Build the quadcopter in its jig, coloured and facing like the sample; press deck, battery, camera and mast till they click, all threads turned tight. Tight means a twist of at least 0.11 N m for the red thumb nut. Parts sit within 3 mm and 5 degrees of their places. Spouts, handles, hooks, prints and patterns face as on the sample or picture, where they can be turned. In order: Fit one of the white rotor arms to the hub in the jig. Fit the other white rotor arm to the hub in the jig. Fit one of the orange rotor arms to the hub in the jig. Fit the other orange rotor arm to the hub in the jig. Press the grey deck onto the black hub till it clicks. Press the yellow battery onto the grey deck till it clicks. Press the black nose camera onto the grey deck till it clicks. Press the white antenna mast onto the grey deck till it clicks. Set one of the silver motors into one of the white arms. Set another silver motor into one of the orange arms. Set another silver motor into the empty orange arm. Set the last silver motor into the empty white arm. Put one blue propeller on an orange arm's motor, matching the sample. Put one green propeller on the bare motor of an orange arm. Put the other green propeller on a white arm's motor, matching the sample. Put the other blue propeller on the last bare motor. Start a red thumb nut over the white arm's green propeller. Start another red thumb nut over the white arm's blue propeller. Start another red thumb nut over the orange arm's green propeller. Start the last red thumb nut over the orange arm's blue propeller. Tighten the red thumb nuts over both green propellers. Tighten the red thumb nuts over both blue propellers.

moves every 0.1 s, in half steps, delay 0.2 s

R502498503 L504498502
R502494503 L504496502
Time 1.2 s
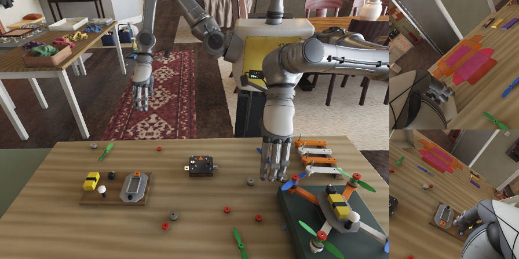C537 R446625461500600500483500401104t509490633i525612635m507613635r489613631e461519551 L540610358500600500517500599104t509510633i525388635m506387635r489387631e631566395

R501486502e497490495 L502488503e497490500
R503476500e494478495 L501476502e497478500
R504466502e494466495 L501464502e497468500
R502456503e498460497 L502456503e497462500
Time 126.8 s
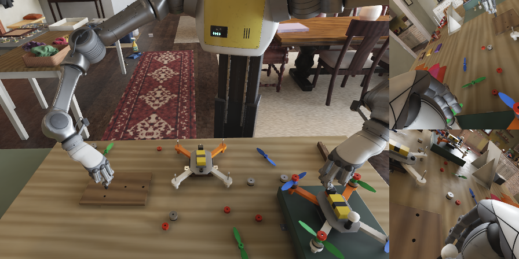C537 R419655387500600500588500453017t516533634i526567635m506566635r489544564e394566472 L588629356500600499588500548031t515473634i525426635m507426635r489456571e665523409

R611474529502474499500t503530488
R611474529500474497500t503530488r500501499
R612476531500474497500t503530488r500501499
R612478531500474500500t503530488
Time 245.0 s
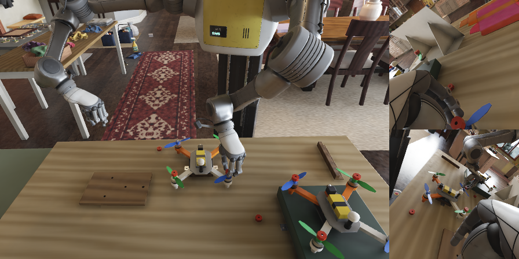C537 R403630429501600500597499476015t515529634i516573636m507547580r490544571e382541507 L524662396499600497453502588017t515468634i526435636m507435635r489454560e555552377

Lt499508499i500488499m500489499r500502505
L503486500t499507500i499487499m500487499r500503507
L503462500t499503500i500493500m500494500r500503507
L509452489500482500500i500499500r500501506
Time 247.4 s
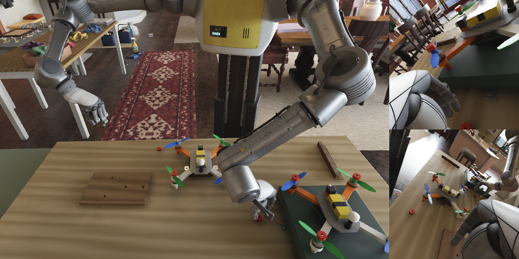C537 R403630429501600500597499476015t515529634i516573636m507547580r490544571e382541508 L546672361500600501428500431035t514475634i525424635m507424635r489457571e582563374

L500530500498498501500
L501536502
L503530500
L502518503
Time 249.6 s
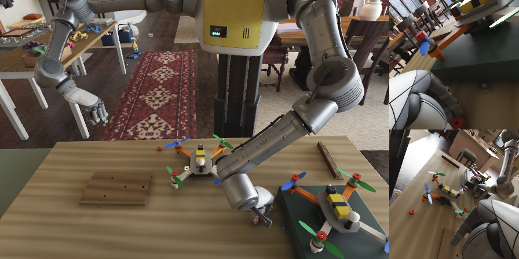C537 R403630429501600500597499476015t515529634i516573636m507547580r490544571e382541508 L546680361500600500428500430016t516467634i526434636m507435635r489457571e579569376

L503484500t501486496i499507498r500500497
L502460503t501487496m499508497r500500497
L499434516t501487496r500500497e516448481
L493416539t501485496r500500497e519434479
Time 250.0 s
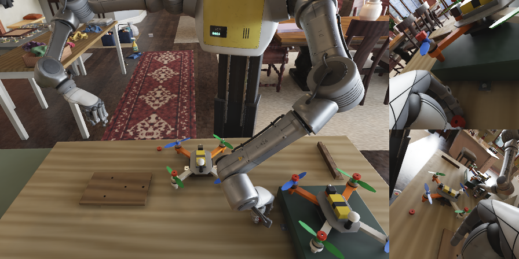C537 R403630429501600500597499477015t515529634i516573636m507547580r490544571e382541508 L546678361500600500428500430014t516465634i526434635m507435635r489457567e581566375

L486414566t501483494i498508497m500509496r500499497
L478430594t501481494i498509497m500510496r500499497
L474452609t502480493i498510496m500510495r500499497
L471466616t501481493r500499498e483486497
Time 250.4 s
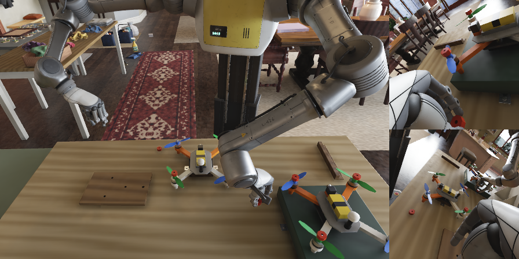C537 R403630429501600500597499477015t515529634i516573636m507547580r490544571e382541508 L543661371499600499428499430013t516464634i525434635m507436635r489456563e586553371

L469476619t501481493i499510497e468498500
L469484622t501480493r500498499e465506503
L471488623t501480493
L471492623t501481494
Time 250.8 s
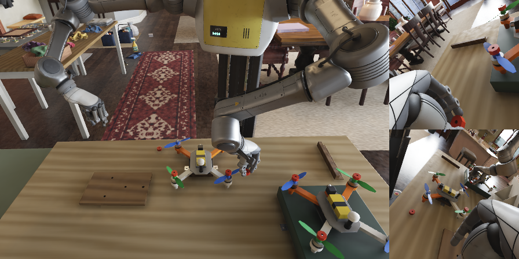C537 R403630429501600500597499476015t515529634i516573636m507547580r490544571e382541507 L536654396500600499428499430013t516464634i526435635m507436635r489455561e582551371

L470492624t501481494
L470492624501502502500t501480493
L470496621t501480493m499510496e432532521
L471504618t501480493e428536526
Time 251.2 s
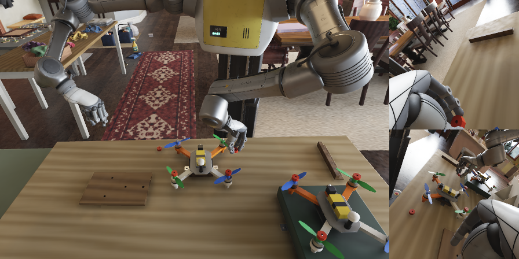C537 R403630429501600500597499477015t515529634i516573636m507547580r490544571e382541507 L530653419500600499428499430013t516464634i526435635m507436635r489453560e574555372

L478520594t501480493
L490538559t501480493
L497538527t501480493
Lt501480493
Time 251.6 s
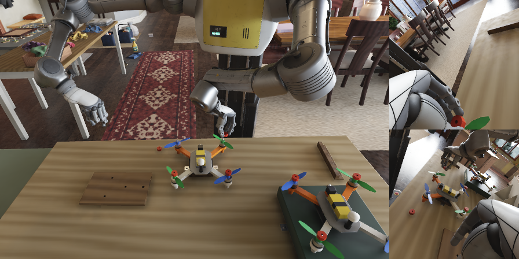C537 R403630430501600500597499477015t515529634i516573636m507547580r490544571e382542507 L523655444500600499427499431013t516464634i526435635m507436635r489453560e559565379

Lt501484494i498508497m500508496
Lt501487496i498506498m500507497
L502500503t501487496
L502504503t501486496
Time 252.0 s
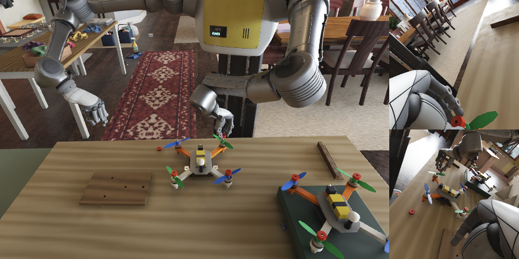C537 R403630429501600500597499477015t515529634i516573636m507547580r490544571e382542507 L523659445499600500428499431013t516465634i526435635m507436635r489453560e559567380

L501510502503500500500t501486496
L501514502t501486496
L501514502t501486496
L502510503t501486496
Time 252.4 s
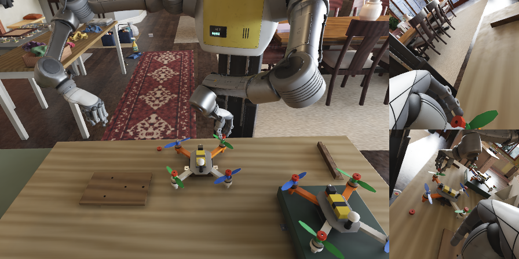C537 R403630429501600500597499476015t515529634i516573636m507547580r490544571e382542507 L523660446499600501428500431014t516465634i526435635m507436635r489453560e559569380

Lt501486496
Lt501486496
Lt501486496m500506497
Lt501486496
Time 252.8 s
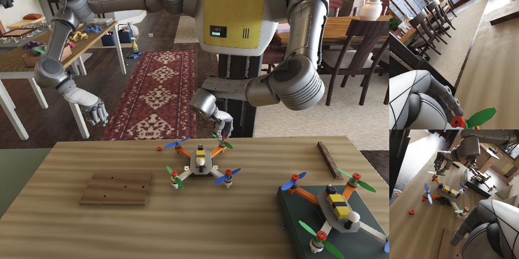C537 R403630429501600500597499477015t515529634i516573636m507547580r490544571e382542507 L523662446499600501428500431014t516465634i526435635m507436635r489453560e559570381

L503498500500508500500t501486496
L503498500500524500500t501486496
L503500500500544500500t501486496
L502500503500564500500t501486496
L501498502500578500500t501485495i499507498m499507497
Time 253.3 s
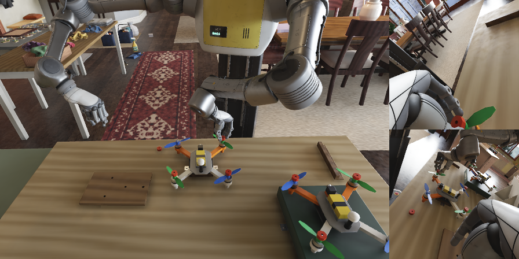C537 R403630429501600500597499476015t515529634i516573636m507547580r490544571e382542507 L523662446499600501422500437014t516465634i526435635m507436635r489453560e556569381

L501498502498586501500t501483494i499508497m499508497
L504498502498590501500t501481493i498509497m499509496e417478541
L506500501497590500500t501480493m500510496
L504498502499582498500t501481494i498510497e448496537
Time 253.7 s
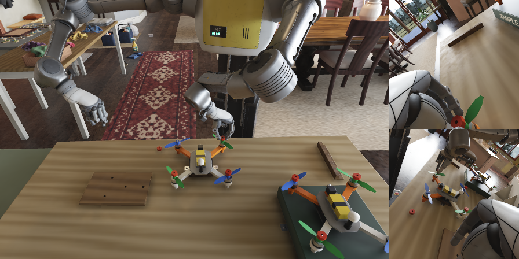C537 R403630429501600500597499476015t515529634i516573636m507547580r490544571e382542507 L523662446500600502400500495013t516464634i526435635m506436635r489453560e537566390

L504498502500566500500t501481494e479512522
L504500502500542500500t501481494
L504500502498518501500t501480493
L503498500t501483495i498508497m499508497
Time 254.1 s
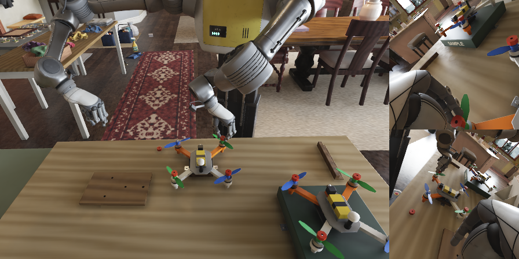C537 R403630429501600500597499477015t515529634i516573636m507547580r490544571e382541507 L523662446501600502412500548013t516465634i526435635m507436635r489453560e530566395

Lt500487496i499506498m499506497
L503500500500500500500t500487496m500507497
Lt500487496
Lt500487496
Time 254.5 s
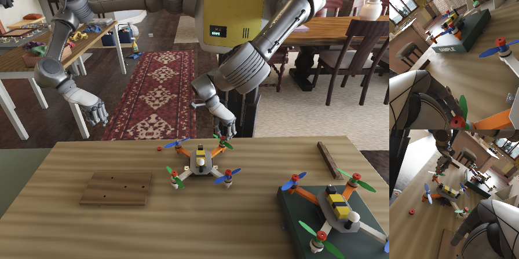C537 R403630429501600500597499477015t515529634i516573636m507547580r490544571e382541507 L523662446501600501415500552013t516465634i526435635m506436635r489453560e529566396

Rt500499500i500501500m500500501 Lt500486496
Rt498491502i500511502m499501512 Lt500486496
Rt496477502i504525502m498512535 Lt500486496
Rt495468499i508533499m498543550 Lt500486496
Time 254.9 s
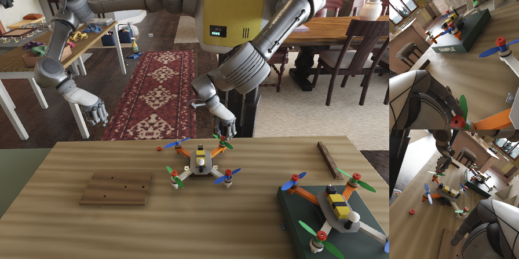C537 R403630429501600500597499476016t515529634i516574636m507547581r490544571e382541507 L523662446501600501415500552013t516465634i526435635m507436635r489453560e529566395

Rt495470497i507526497m499556541 Lt500486496
Ri506515497m502550519 Lt500486496
Rm503529502 Lt500486496
Rm502513499 Lt500486496
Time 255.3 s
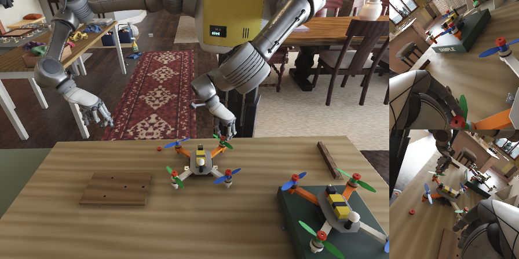C537 R403630429501600500597499476091t509494634i523609636m505593635r490544571e382541507 L523662446501600501415500552014t516465634i526435635m507436635r489453560e529566395

Lt500486496
R513504505500490500500t501506501i500497501m500495500 Lt500493498i499503499m500503499
R532512514500476500500t501509501i500493501m500490500 Lt500500499i500501500m500501500
R556524524501458502500t502511500i500490500m500488500 Lt500501500i500499500m500499500
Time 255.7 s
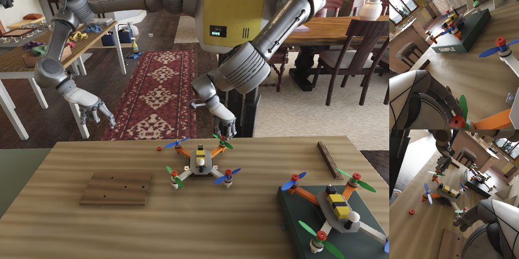C537 R403630429501600500597499477104t509490633i526612635m507613635r490544571e382542507 L523662446501600501415500552014t516465634i526435635m507436635r489453560e529566395

R577536534501440502500t502511500i500490499m500489500
R591542539500428500500t502510500i500491499m500489500 Lt500500501i500498500m500499500
R599544540500422500500t502510500i500491500m500489500 Lt500501500m500498500
R601546544500420500500t502510500i500490500m500489500 Lt499504500i500494500m500494500
